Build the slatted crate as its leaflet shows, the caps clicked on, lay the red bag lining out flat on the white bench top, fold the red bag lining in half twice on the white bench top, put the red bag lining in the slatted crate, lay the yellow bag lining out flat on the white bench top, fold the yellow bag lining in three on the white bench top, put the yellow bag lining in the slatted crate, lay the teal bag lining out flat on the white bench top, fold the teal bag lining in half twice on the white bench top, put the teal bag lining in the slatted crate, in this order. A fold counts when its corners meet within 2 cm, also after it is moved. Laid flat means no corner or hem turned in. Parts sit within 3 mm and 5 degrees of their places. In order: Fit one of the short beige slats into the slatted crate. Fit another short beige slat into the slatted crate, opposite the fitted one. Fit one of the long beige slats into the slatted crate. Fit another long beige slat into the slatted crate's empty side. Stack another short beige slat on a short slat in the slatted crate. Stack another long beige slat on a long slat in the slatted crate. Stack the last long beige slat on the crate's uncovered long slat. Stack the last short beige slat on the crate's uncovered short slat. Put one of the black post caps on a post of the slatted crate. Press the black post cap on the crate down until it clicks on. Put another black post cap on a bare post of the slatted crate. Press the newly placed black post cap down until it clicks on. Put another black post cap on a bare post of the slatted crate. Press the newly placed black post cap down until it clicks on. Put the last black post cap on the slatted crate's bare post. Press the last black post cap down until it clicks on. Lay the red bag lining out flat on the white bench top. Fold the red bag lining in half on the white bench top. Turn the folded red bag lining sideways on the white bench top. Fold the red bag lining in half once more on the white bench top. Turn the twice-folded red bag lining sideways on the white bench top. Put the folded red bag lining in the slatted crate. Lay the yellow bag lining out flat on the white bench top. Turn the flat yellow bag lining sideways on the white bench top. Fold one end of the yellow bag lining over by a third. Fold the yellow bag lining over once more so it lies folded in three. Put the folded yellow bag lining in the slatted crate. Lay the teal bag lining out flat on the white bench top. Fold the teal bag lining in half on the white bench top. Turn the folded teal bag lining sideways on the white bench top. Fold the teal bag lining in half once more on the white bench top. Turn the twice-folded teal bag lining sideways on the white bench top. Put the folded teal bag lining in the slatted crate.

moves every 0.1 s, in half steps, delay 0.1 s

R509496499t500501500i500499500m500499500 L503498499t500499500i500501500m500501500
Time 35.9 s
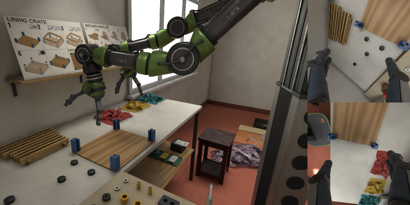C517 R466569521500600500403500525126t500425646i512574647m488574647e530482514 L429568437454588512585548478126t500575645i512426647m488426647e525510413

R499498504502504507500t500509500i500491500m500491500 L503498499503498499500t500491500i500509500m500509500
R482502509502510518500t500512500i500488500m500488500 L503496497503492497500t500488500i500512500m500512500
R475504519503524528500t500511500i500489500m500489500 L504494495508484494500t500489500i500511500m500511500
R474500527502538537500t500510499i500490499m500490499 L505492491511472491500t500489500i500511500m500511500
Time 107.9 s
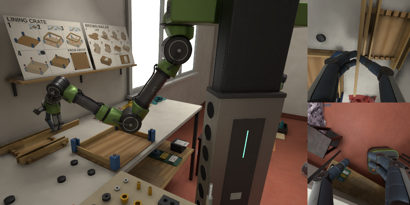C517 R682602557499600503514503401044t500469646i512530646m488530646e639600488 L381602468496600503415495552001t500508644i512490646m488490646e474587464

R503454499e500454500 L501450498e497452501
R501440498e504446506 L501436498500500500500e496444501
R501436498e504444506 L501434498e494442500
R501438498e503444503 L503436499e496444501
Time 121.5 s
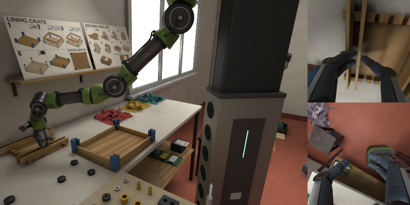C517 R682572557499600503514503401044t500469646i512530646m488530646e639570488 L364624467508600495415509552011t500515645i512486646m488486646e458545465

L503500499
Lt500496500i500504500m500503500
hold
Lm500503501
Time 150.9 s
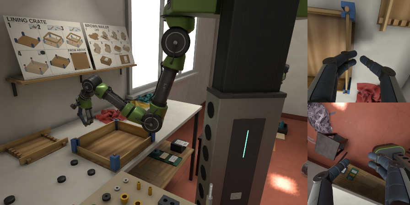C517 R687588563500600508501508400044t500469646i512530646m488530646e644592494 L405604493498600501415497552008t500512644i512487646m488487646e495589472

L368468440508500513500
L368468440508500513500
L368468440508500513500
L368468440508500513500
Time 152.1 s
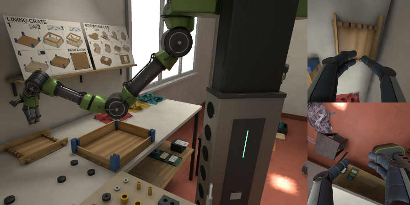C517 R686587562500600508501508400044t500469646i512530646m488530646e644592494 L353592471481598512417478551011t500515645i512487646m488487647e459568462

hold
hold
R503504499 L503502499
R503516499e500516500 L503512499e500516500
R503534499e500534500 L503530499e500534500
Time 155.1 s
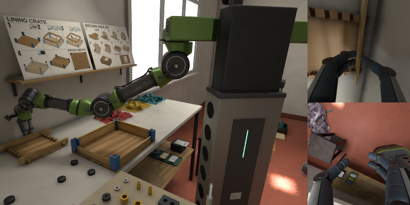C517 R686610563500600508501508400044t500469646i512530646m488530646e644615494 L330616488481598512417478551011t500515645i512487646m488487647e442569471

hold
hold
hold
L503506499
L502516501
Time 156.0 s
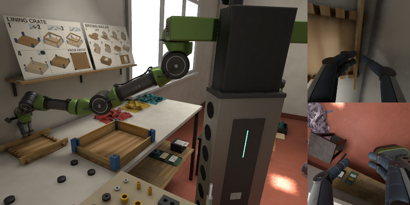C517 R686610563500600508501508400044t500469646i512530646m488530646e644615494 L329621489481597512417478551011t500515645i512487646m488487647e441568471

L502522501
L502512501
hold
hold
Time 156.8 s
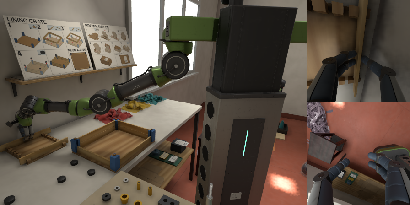C517 R686610563500600508501508400044t500469646i512530646m488530646e644615494 L329625490481597512417478551008t500513645i512487646m488488647e441568471

Lt500500499i500501500m500500499
Lt500489495i500507497m500510496
Lt500479489i500515493m500518492
Lt500472483i500522489m500524488
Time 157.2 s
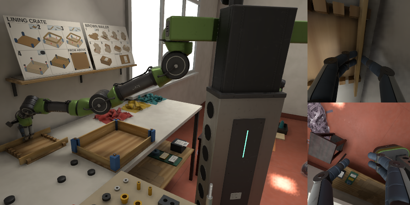C517 R686610563500600508501508400044t500469646i512530646m488530646e644615494 L329625490481597512417478551003t500510644i512489646m488490647e441568471

Lm500524488
hold
Lt500475485i500521489
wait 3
L503490499
L503480497
L506466494
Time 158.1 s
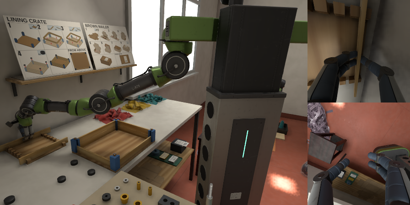C517 R686610563500600508501508400044t500469646i512530646m488530646e644615494 L329625490481598512417478551002t500509644i512490646m488490646e441568471

L513456487
L530450474500498500500
L550452458
L576460439
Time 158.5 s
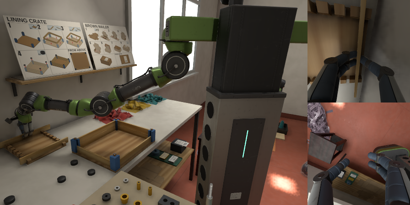C517 R686610563500600508501508400044t500469646i512530646m488530646e644615494 L331620488481597512417478551002t500509644i512490646m488490646e443571471

L594468422499500497500
L608478412t500477487i500522488m500524487
L612482407497500497500
L607486414
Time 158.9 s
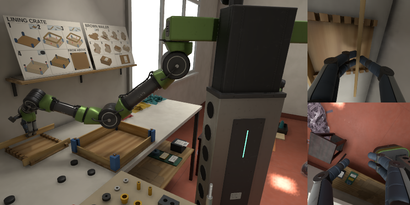C517 R687610563500600508501508400044t500469646i512530646m488530646e644615494 L344614477481598511417478551001t500508643i512490646m488490647e453585466

L595488425497500495500
L572492442
L550494458
L529496476
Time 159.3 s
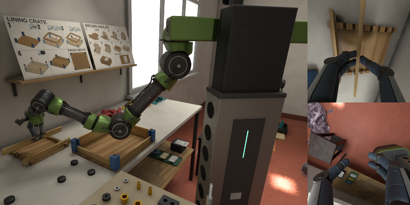C517 R687610562500600508501508400044t500469646i512530646m488530646e644615494 L360612465482598510416480551001t500508643i512490646m488490647e463594461

hold
hold
hold
L503498499
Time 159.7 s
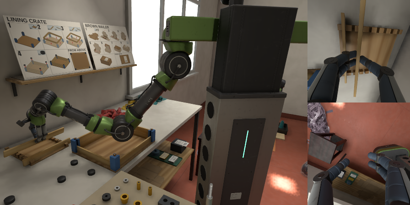C517 R686610563500600508501508400044t500469646i512530646m488530646e644615494 L363612462484598510416481551001t500508643i512490646m488490647e465596459

hold
R503498499 L503496499
R503490499e500490500 L503488499e500490500
R503478499e500478500 L503474499t500478488i500523488m500525487e500478500
R503462499e499462497 L501460498e500462500
R503450499e500452500 L501448498e500450500
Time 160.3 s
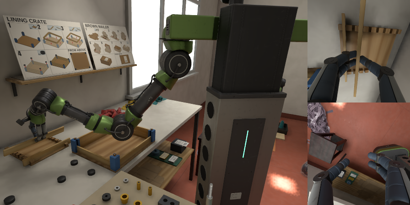C517 R686608563500600508501508400044t500469646i512530646m488530646e644613494 L363610462484598510416481551001t500508643i512490646m488490647e465594459

R503438499e503444503 L503436499e498444499
R501434498e504442506 L503430499e496442499
R501436498e503444503 L503434499e498442499
R503438499e503444503 L503436499e498442499
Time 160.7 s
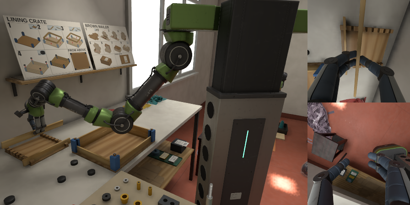C517 R686598562500600508501508400044t500469646i512530646m488530646e645605495 L363600462484598510416481551001t500508643i512490646m488490647e465586459

R503442499e502444501 L503438499e498444499
R503446499e498446499 L503442499e500444500
R503446499e499446497 L503444499e500444500
R503446499e499444497 L503444499e500444500
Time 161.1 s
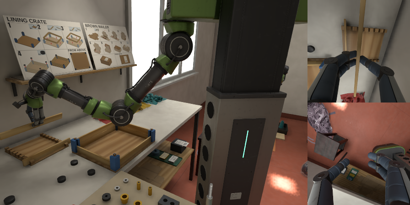C517 R686589563500600509501509400044t500469646i512530646m488530646e645596495 L363590462484598510416481551001t500508643i512490646m488490647e464576459

R503444499e498444499 L501442498i500524487m500525486e500444500
R503444499e498444499 L503442499e500444500
R503446499e499444497 L503442499e500444500
R503444499e498444499 L503442499e500444500
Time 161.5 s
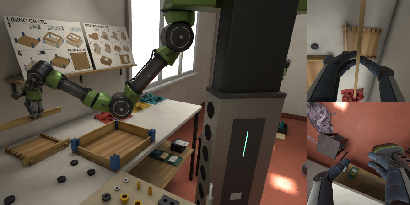C517 R686579563500600508501508400044t500469646i512530646m488530646e645587495 L363581462484598510416481551001t500508643i512490646m488490647e464567459

R503444499e499444497 L503442499e500444500
R503444499e498444499 L503442499e500444500
R503444499e499444497 L503442499e500444500
R503448499e497444497 L503444499t500479489e500444500
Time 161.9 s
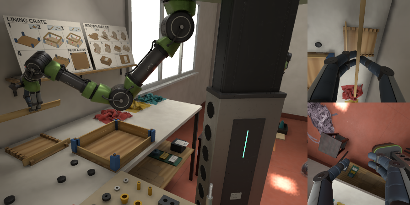C517 R686570563500600509501509400044t500469646i512530646m488530646e645577495 L363572462484598510416481551001t500508643i512490646m488490647e464558459

R501454496e492446493 L503450499e502446501
R501466496e492456491 L503462499e504456501
R503480497
R503490499
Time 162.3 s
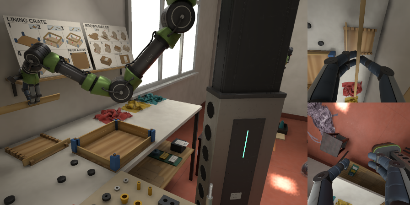C517 R686563562500600508501508400044t500469646i512530646m488530646e644567494 L363564462484598510416481551001t500508643i512490646m488490647e465548459

hold
hold
hold
L513500498
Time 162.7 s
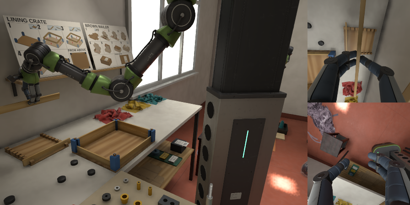C517 R686562563500600508501508400044t500469646i512530646m488530646e644567494 L363564462484598510416481551001t500508643i512490646m488490647e465548459

L528506499
L557516500499500497500
L584524501497500495500
L611534502496500494500
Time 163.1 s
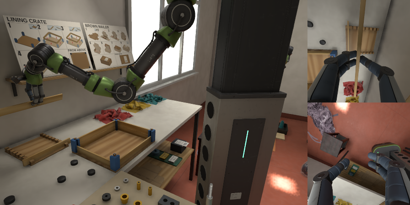C517 R686562562500600508501508400044t500469646i512530646m488530646e644567494 L370567462485598509416482551001t500508643i512490646m488490647e471552460

L628540503496500494500
L638544505496502492500t500479490i500524486m500526486
L642546504496502492500
L642546504497500490500
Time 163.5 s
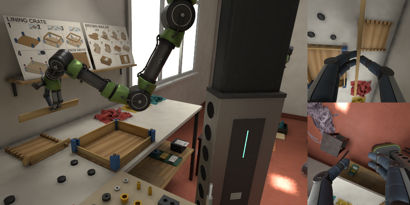C517 R687562563500600508501508400044t500469646i512530646m488530646e644567494 L392574463488599507416486552001t500509644i512490646m488491647e488562463

L642548504495500490500
L642546504
L642548504496500492500
L642548504496500492500
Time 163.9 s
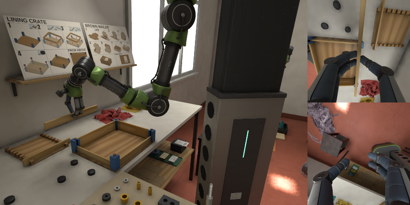C517 R687562563500600508501508400044t500469646i512530646m488530646e644567494 L415582464492600504415491552001t500509644i512490646m488491647e510568466

L640548503495502490500
L640548503495502490500
L640548503495500490500
L640548505496500492500
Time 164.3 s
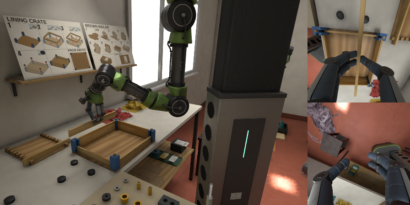C517 R687562563500600508501508400044t500469646i512530646m488530646e644567494 L435589464496600502415495553001t500509644i512490646m488491647e527568469

L640546505496500492500
L640546505496500492500
L638546505496500492500
L630544504496500492500
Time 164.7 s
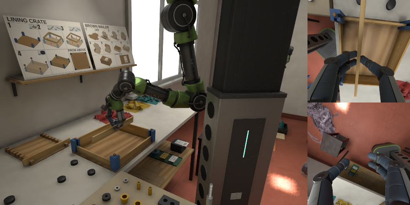C517 R687562563500600508501508400044t500469646i512530646m488530646e644567494 L458597465500600500415500553001t500509644i512490646m488491647e551564476

L615540503496500492500
L588532502
L561522502497500495500
L532512500
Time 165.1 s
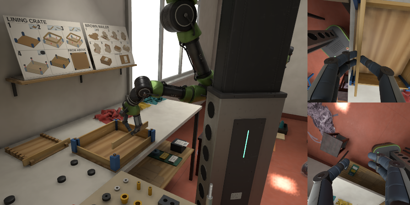C517 R687563563500600508501508400044t500469646i512530646m488530646e644567494 L478603466503600498415504553001t500509644i512490646m488491647e572553485

hold
L503502497
hold
hold
hold
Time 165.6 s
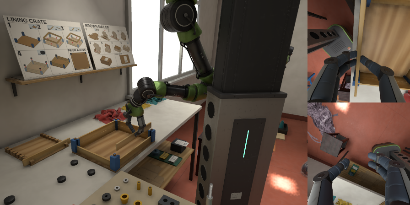C517 R687563563500600508501508400044t500469646i512530646m488530646e644567494 L480604466504600497415505553001t500509644i512490646m488491647e573552486

hold
hold
L497502497
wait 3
L498504499500502500500
L498508499
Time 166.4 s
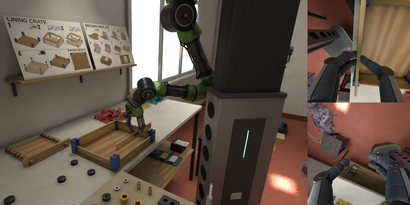C517 R687562563500600508501508400044t500469646i512530646m488530646e644567494 L479604466504600497415505553001t500509644i512490646m488491647e573552486

L498514499502502501500
L498518499504502501500
L498522499
L498524499502504501500
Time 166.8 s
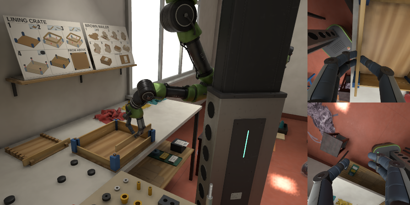C517 R687562563500600508501508400044t500469646i512530646m488530646e644567494 L479607466504600498416504554001t500509644i512490646m488491647e573552486

L498524499
L499522497
L499518497
L499512497
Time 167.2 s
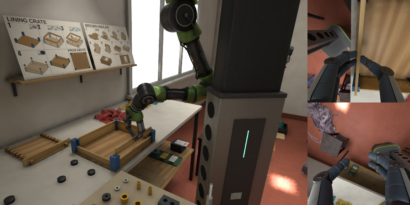C517 R687562563500600508501508400044t500469646i512530646m488530646e644567494 L479611466504600499417504555001t500509644i512490645m488491647e572553487

hold
hold
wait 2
L499498497
L499494497
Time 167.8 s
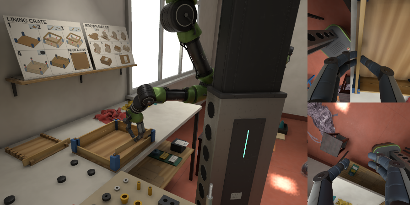C517 R687563563500600508501508400044t500469646i512530646m488530646e644567494 L479611466503600498417504555001t500509644i512490645m488491647e572552487

L499486497
L498480499
L498474499t500479490i500524486m500525485
L498474499
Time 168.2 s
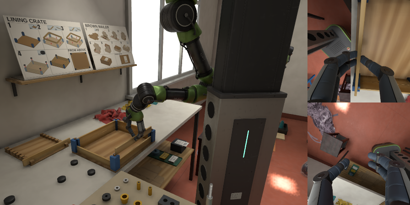C517 R687562563500600508501508400044t500469646i512530646m488530646e644567494 L479609466504600499417504555001t500509644i512490645m488491647e572552487

L499478497
L499484497
hold
hold
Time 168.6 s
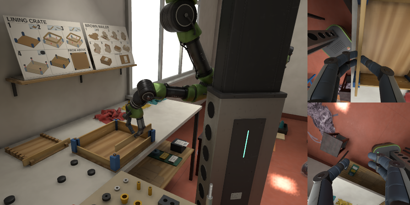C517 R687562563500600508501508400044t500469646i512530646m488530646e644567494 L479606466503600499417504555002t500510644i512491645m488491646e572552487

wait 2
L499504497
L501508498502500501500
L501514498
L501520498503498503500
